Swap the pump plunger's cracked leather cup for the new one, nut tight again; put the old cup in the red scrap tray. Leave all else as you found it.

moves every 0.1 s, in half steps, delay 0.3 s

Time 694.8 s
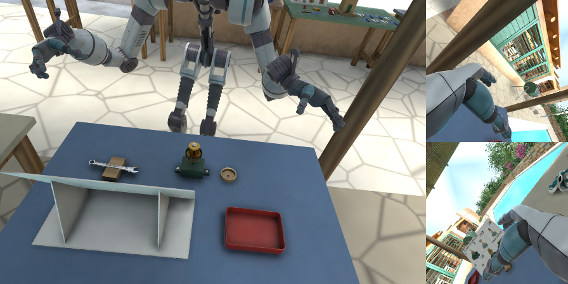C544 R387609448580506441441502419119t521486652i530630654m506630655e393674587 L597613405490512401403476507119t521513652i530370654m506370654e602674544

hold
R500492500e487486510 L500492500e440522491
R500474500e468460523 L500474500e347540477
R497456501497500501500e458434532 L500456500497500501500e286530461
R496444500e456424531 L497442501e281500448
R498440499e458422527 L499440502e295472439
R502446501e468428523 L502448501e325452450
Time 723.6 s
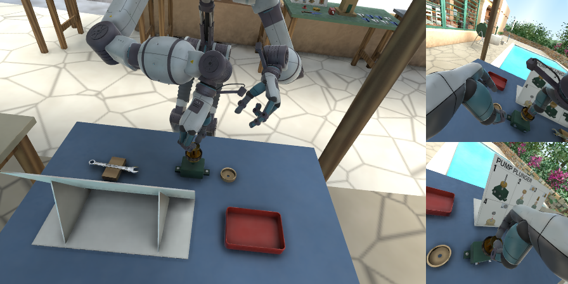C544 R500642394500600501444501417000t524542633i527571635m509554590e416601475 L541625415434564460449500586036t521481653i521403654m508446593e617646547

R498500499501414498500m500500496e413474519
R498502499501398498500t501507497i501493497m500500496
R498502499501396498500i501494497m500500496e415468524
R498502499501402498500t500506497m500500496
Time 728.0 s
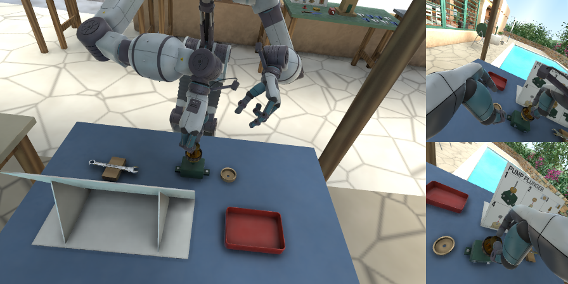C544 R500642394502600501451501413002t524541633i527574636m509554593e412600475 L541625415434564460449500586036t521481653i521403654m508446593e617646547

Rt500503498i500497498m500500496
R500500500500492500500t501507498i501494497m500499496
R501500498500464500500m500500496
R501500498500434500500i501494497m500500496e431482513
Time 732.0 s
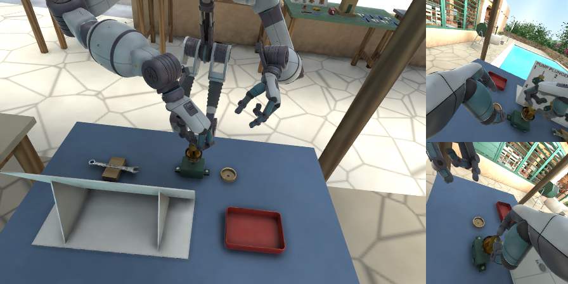C544 R500641394500600501570501429007t524538633i526578635m509554592e389584479 L541625415434564460449500586036t522481653i521403654m508446593e617646547

R503504503499594502500
R502502501498606504500
R504502500498608504500t500503500i500497500e595534472
R504500500498604504500t500504500i500495500
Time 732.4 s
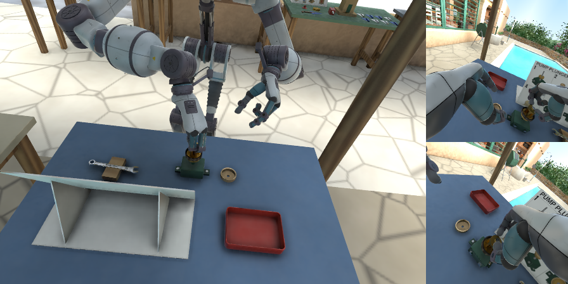C544 R500641394501600501517501401007t524538633i526578636m509554592e395592479 L541625415434564460449500586036t521481653i521403654m508446593e617646547

R502500501498582504500t500504500i500495500
R502500501500544504500t500503500i501495500e552504486
Rt500500499i500499499
Rt501503499i501496498m500500497
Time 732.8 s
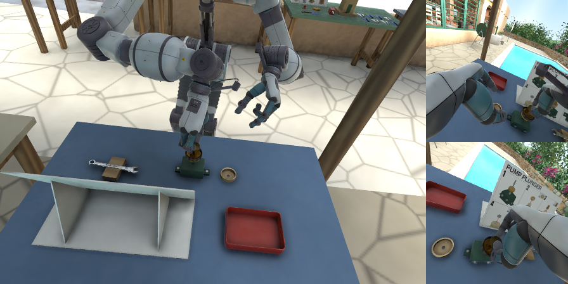C544 R501641394502600500446501416002t524542633i527573636m509554592e413600475 L541625415434564460449500586036t522481653i521403654m508446593e617646547

R499500502t501506497i501495497m500499496
hold
Rt501507497i501495498m500500496
R500500500499486502500i501494498m500500496
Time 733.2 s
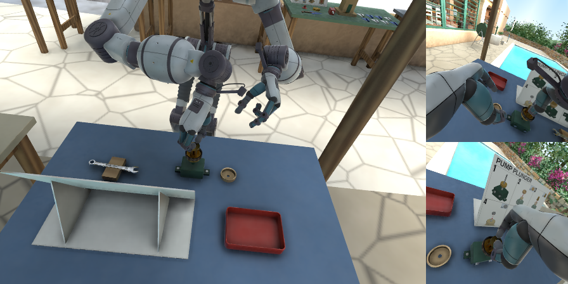C544 R500641394500600501444501417000t524542633i527571634m509554590e415599474 L541625415434564460449500586036t521481653i521403654m508446593e617646547

R500500500500456500500t501507497m500500496
R500500500500428500500m500500496e426480516
R498500499501406498500m500500496
R498500499501398498500e410470526
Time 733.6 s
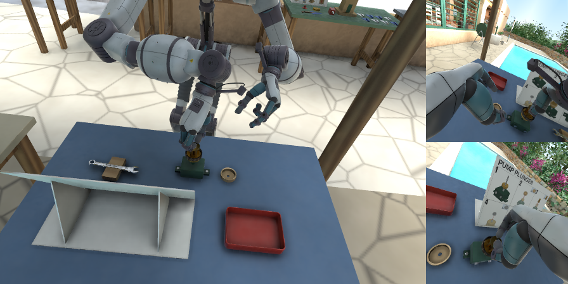C544 R500641394499600500456500410000t524543633i527571635m509554585e411598475 L541625415434564460449500586036t521481653i521403654m508446593e617646547

R498500499501398498500m500501497
R498500499501404498500e437458514
R498500499502414496500e452452505
R498500499502422496500m500501498
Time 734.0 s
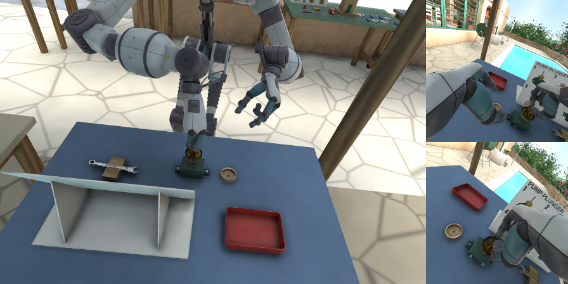C544 R501641394498600500523501403000t525543633i527571635m509554581e395592478 L541625415434564460449501586036t522481653i521403654m508446593e617646547

R498500499502424496500
R498500499502426496500
R499500497502430496500
R499500497501430498500
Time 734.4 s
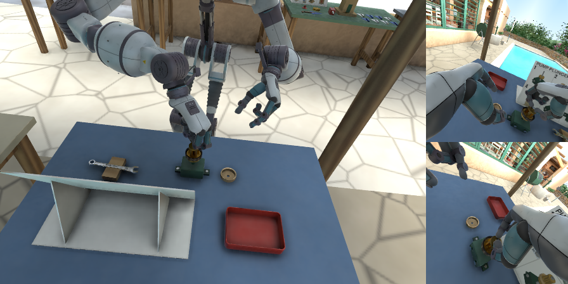C544 R501641394498600500574501432000t525543633i527571635m509556579e389584478 L541625415434564460449500586036t521481653i521403654m508446593e617646547

R496500498503426499500
R498502499502420501500t500506498
R498502499502416501500e573496467
R498502499502408501500
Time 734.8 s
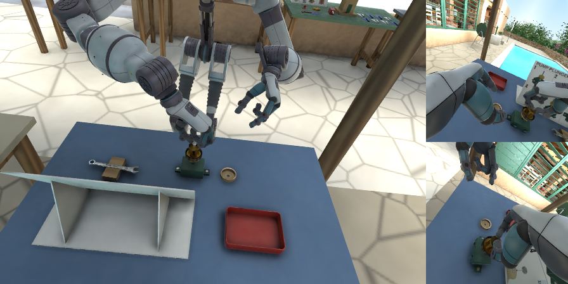C544 R501641394500600499599500485000t525543633i527571636m509556578e394584476 L541625415434564460449501586036t521481653i521403654m508446593e617646547

R499502497504402502500t500505498
R500504500504396502500e625462450
R500502500501400503500t500503499i501496498
R500502500501422503500t500501500i500499500e599452467
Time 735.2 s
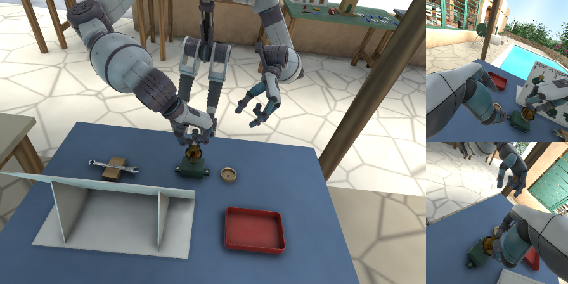C544 R501641394501600499591500542000t525544633i527572636m509556578e412583468 L541625415434564460449501586036t521481653i521403654m508446593e617646547

R499500497501450503500t500499500i500501500e569456478
R497498497501482503500
R496500498501514503500t500498500i500501500
R498498499501552503500t500498500i500501500
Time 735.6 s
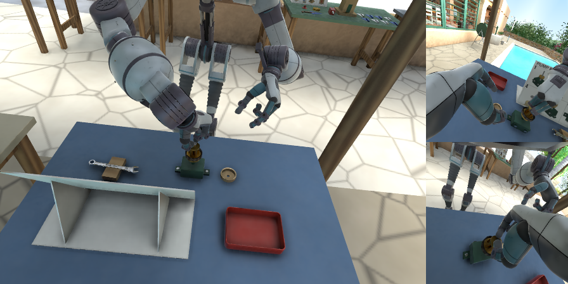C544 R501641394502600499555500584000t525544633i527572636m509556578e430574462 L541625415434564460449500586036t522481653i521403654m508446593e617646547

R498498499500580500500t500496500i499504500
R496498500500600500500t500496500i499506500m500499505
R496498500499604497500m500498509e372520544
R499496502500598496500i500502500m500498509
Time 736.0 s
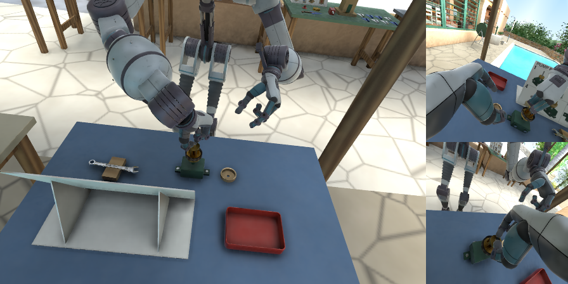C544 R501641394499600499577501563003t525541633i527574636m509556578e420576464 L541625415434564461449500586036t521481653i521403654m508446593e617646547

R501498503498590495500m500500509
R501500503498584495500e420488533
R500498500497576497500m500501504
R499498502499570497500
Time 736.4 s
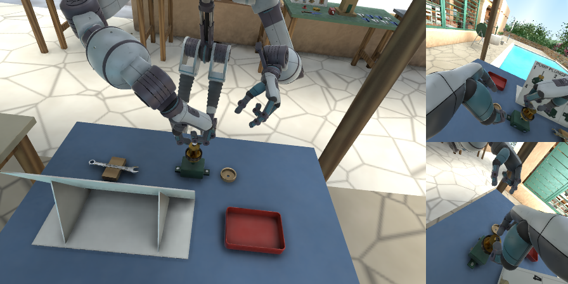C544 R500641394498600500600502499008t525538633i526579636m509554588e398578472 L541625415434564460449500586036t521481653i521403654m508446593e617646547

R500502504499570497500e467516521
R503502503499570497500e482560527
R501502503498572499500e499584528
R500500500498576499500
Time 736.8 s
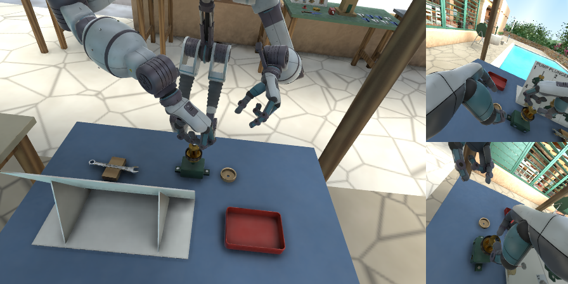C544 R500641394499600501586502448008t525538633i526579636m509555592e389575476 L541625415434564460449500586036t522481653i521403654m508446593e617646547

R500502500497582501500
R503502499497588501500
R504502502497596501500
R502502501498606504500
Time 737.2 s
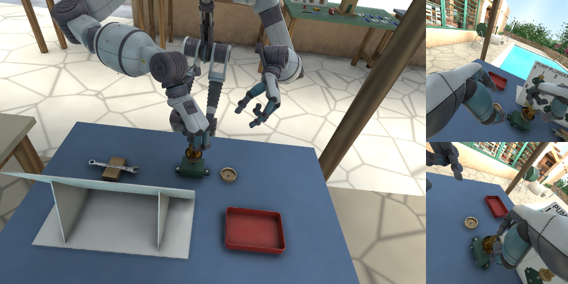C544 R500641394500600501539501408008t525538633i526579636m509555592e390588480 L541625415434564460449501586036t521481653i521403654m508446593e617646547

R502502501498608504500t499503500i500496500e595530472
R504502500498602504500t499505500i500494500
R503500499500576504500
R502500501500540504500t500503500i501495500
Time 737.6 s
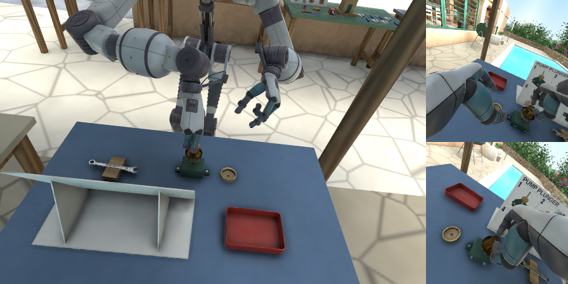C544 R500641394502600501467501405006t524539633i526577636m509555592e404596476 L541625415434564460449501586036t521481653i521403654m508446593e617646547

Rt500498500i500499500
Rt501500499i501497499
Rt501504498i501495498m500500497
R502500501499482502500t501507497i501493496m500499496e483488499
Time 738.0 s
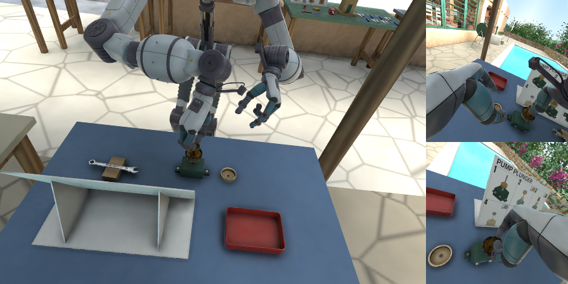C544 R501641394501600500444501417001t524542634i527572636m509555592e415599474 L541625415434564460449500586036t521481653i521403654m508446593e617646547

R503500499499454502500t500501500i500499500m499500501
R500500500500426500500t501503498i501497498m500500501
R498500499503406499500t501506498i501494497m500500497e409472524
R498500499501396498500t501507497m500500496
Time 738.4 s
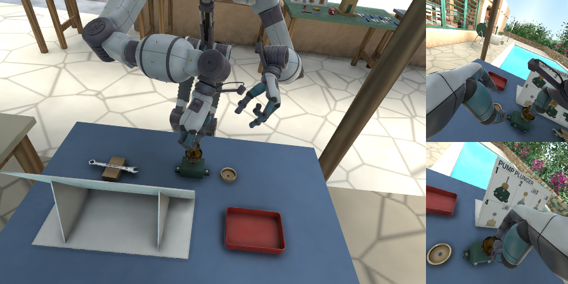C544 R501641394499600500457500410000t524542633i527570635m509554590e410597474 L541625415434564460449500586036t521481653i521403654m508446593e617646547

R498498499501398498500i501493497m500500496
R498500499502406496500m500500496e437460514
R498500499502416496500m500500496e453450503
R498498499500424496500m500500496
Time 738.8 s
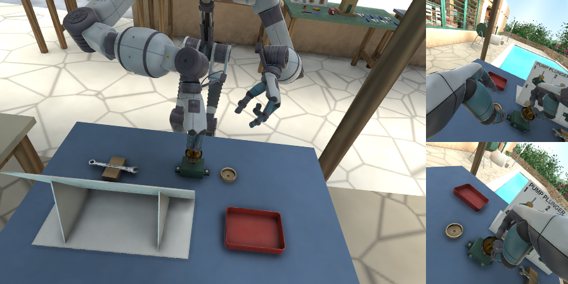C544 R501641394498600500525501403000t525542633i527571635m509554587e395591478 L541625415434564460449500586036t521481653i521403654m508446593e617646547

R496498498502428496500i501494497m500500496
R496500498502428496500t500506498m500500496
R496500498501428498500m500501497
R496500498503428499500m500501498
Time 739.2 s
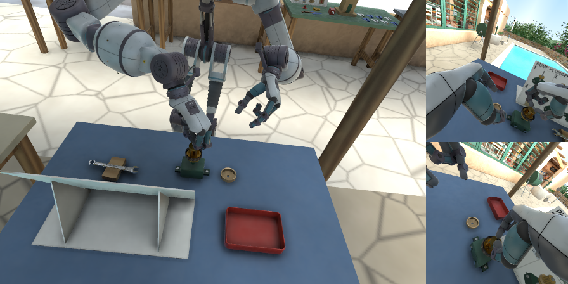C544 R501641394498600500574501432000t525543633i527571636m509554582e389583478 L541625415434564460449500586036t521481653i521403654m508446593e617646547

R496500498503426499500t500505498i501494497m500501499
R499502497503424499500e554502476
R499502497502420501500t500504498i501494497e567486466
R499502497502412501500
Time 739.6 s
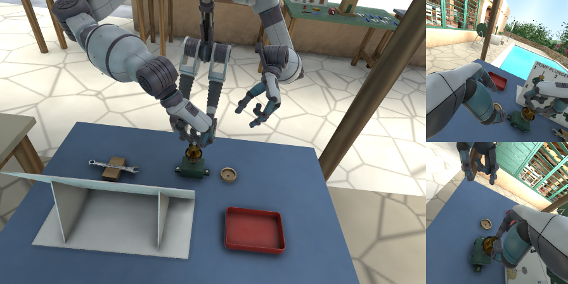C544 R501641395499600499598500478000t525543633i527571636m509555579e394584476 L541625415434564460449501586036t521481653i521403654m508446593e617646547

R496502498502404501500t499504498e606480457
R498502499502396501500
R498502499501398503500t500502499i501496498
R500502500503418503500t500501500i500498499e608462467
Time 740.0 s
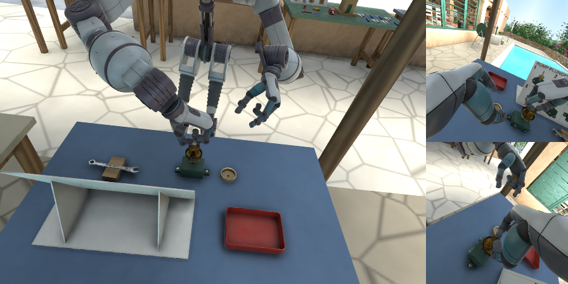C544 R501641395501600499592500540000t525543633i527571636m509556579e410581468 L541625415434564460449501586036t521481653i521403654m508446593e617646547

R499500497502448505500t501499500i499500500e574456476
Ri500501500
R497498497501510503500t500498500i500501500
R496500498502548501500t500498500i500501500
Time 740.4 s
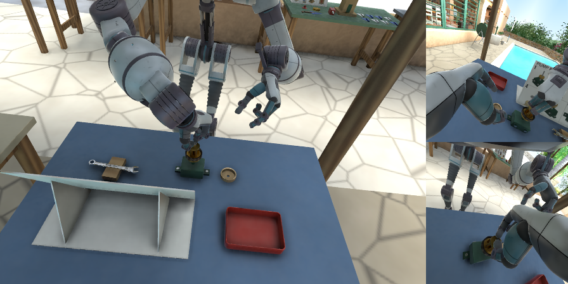C544 R501641394501600499554500584000t525543633i527572636m509556579e430574462 L541625415434564460449500586036t521481653i521403654m508446593e617646547

R496498498500580500500t500496500i500504500
R496498500498598499500t500496500i499507500m500499505
R497498501499604497500i499506499m500498508e370520544
R499496502500600496500t499499500i499502499m500498509
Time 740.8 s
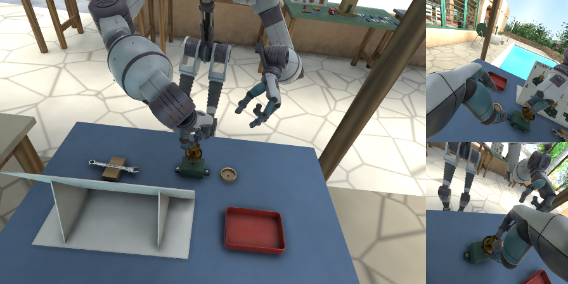C544 R501641394499600500576501565004t525541633i527574636m509556579e421576464 L541625415434564461449500586036t521481653i521403654m508446593e617646547

R499496502500592496500m500500508
R501498503498584495500m500501506e419488535
R502498501497576497500i500499500
R499498502497570497500
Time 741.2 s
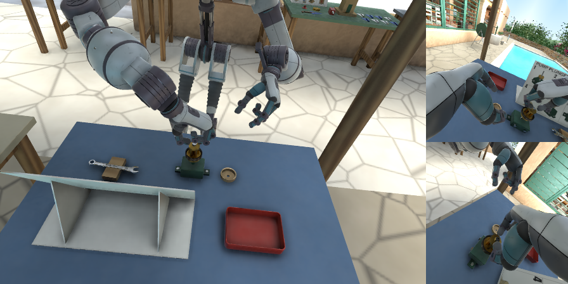C544 R500641394498600500600502500008t524538633i526579635m509553588e399578472 L541625415434564460449500586036t521481653i521403654m508446593e617646547

R500502504499570497500m500500501e464514522
R501502503499570497500e480556526
R502502501498572499500e497584527
R500500500498576499500
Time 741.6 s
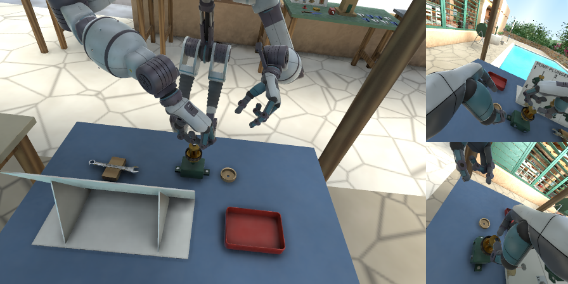C544 R500640394499600501586501450008t524538633i526578635m509554592e389575476 L541625415434564460449500586036t522481653i521403654m508446593e617646547

R500500500497582501500
R502498501497586501500
R504502502497594501500
R502504501499604502500
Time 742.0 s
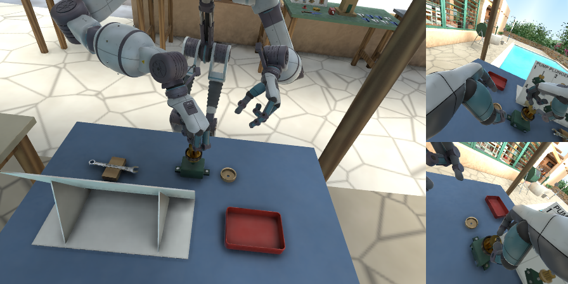C544 R500641394500600501541501409007t524538633i526578635m509554592e390588479 L541625415434564460449501586036t522481653i521403654m508446593e617646547

R503502499498608504500t500503500i500497500e595532472
R503502499498604504500t500504500i500495500
R502498501498582504500t500504500
R501500503500544504500t500503500i500495500
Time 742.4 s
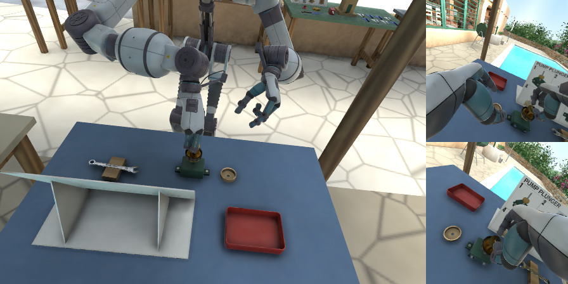C544 R500641394502600501479502402007t524539633i526578635m509554592e403596476 L541625415434564460449501586036t521481653i521403654m508446593e617646547

Rt500503500i500496500e521492492
Rt500500499i500499499
Rt501503498i501497498m500500498
R501502498499486502500t501506497i501495498m500499496
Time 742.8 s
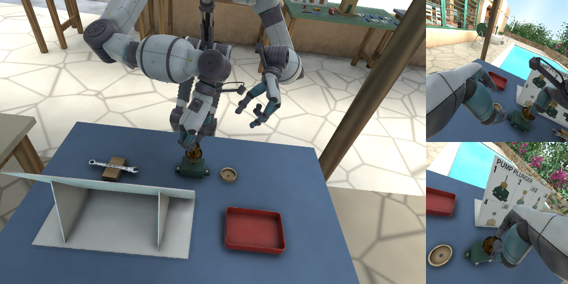C544 R500641394501600501444501417000t524543633i527572635m509554592e414599474 L541625415434564460449500586036t521481653i521403654m508446593e617646547

R502500496499458502500t501505498
R501500498500428500500t501504498i501496498m500500496e428480515
R499500497501406498500t502505498m500500496
R498500499501398498500t502506497i501495497m500500496e410470526
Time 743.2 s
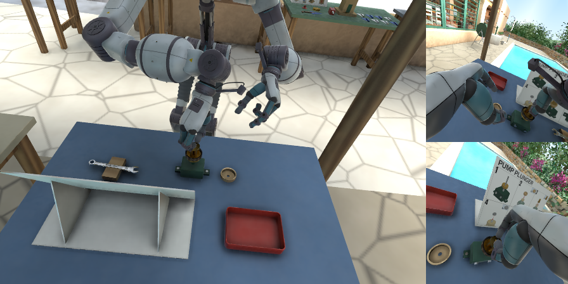C544 R500641394499600500456500410000t523542633i527571635m509554589e411597474 L541625415434564460449500586036t521481653i521403654m508446593e617646547

R498498499501398498500m500500496
R501498498502404496500t501507497i501494497m500500496e437458514
R501498498500414496500m500500496e454454506
R498498499500422496500m500500497
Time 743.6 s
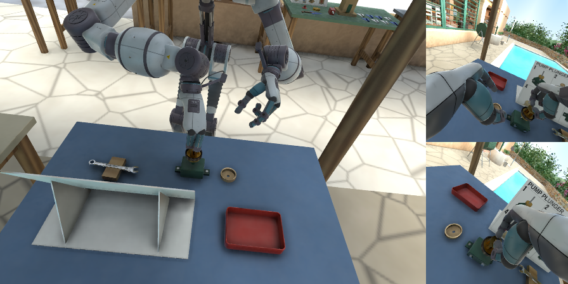C544 R501641394498600500532501405000t524542633i528571635m509554584e395591478 L541625415434564460449501586036t521481653i521403654m508446593e617646547

R498498499502426496500
R499498497502428496500m500501498
R499498497501430498500
R498498499501430498500
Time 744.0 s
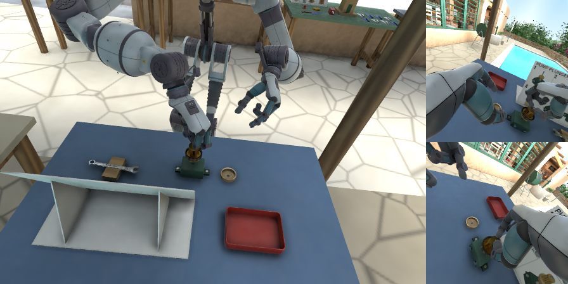C544 R501641394498600500573501432000t525543633i528571635m509554580e389583478 L541625415434564460449500586036t521481653i521403654m508446593e617646547

R498500499503426499500
R498500499503424499500
R498500499502420501500e566498468
R498500499502412501500
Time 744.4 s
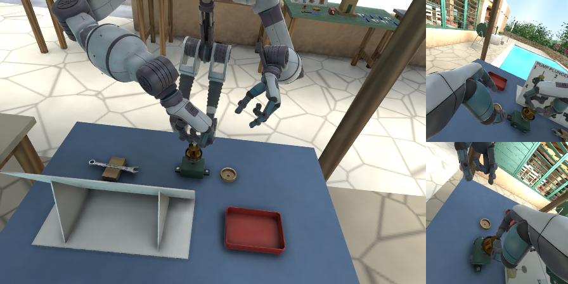C544 R501641394499600499597500477000t525543633i528571635m509555579e394584476 L541625415434564460449500586036t521481653i521403654m508446593e617646547

R498500499502402501500
R498500499502396501500e621466452
R500500500501396503500t500504498i500494497m500501500e627450455
R500500500501418503500t500501499i500498499e607450466
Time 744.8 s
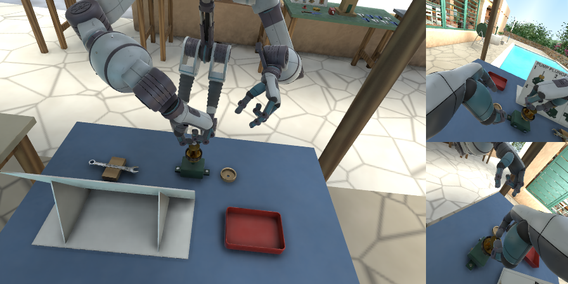C544 R501641394500600499592500538000t525544633i528572635m509555579e410583469 L541625415434564460449501586036t521481653i521403654m508446593e617646547

R498500499501444503500t500499500i500501500m500499500e575456478
R497498497501476503500m500499500
R497498497501506503500t500499500i500501500
R498498499499544502500t500498500i500501500
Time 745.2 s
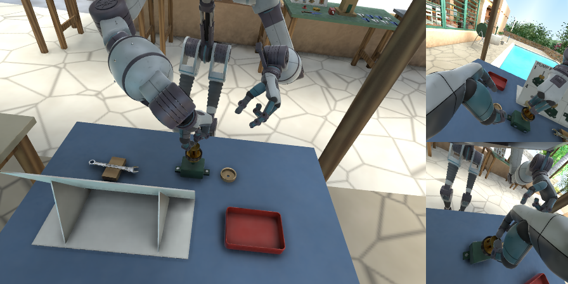C544 R501641394501600499553500585000t525543633i527573635m509555579e430574462 L541625415434564460449501586036t521481653i521403654m508446593e617646547

R496498498499576502500t500496500i500503500
R494498499500598500500i500505500m500500503
R497498501499606497500m500500505e368524543
R499498502498600495500i499502500m500500507
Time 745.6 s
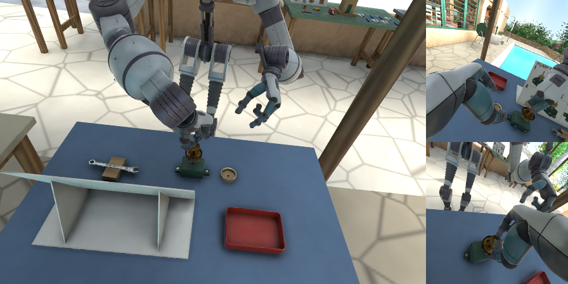C544 R501641394498600499575502566003t525541633i527575635m509555579e422575463 L541625415434564461449500586036t521481653i521403654m508446593e617646547

R501496503498590495500m500500508e399498541
R502496501498584495500m500500507
R502496501498574495500m500500506
R501500503497568497500e449474517
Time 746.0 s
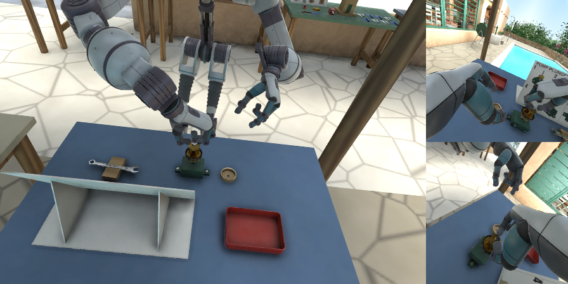C544 R500641394498600500600502502007t525539633i527578635m509554586e399577471 L541625415434564460449500586036t521481653i521403654m508446593e617646547

R499498502497564497500e461454509
R500498500499562497500m500500501
R501498503499562497500
R503504503498564499500e494490499
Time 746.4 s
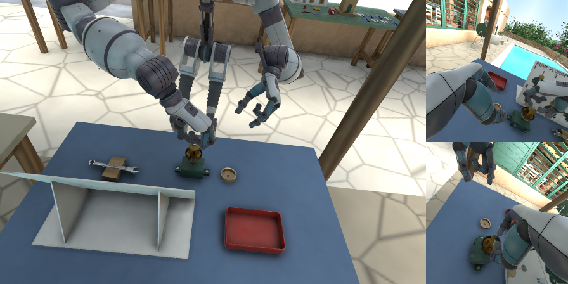C544 R500641394499600500588501453007t525539633i526578635m509554592e389571475 L541625415434564460449500586036t521481653i521403654m508446593e617646547

R501502503498564499500
R502498501498570499500
R502500501497578501500e526520490
R502500501499584502500
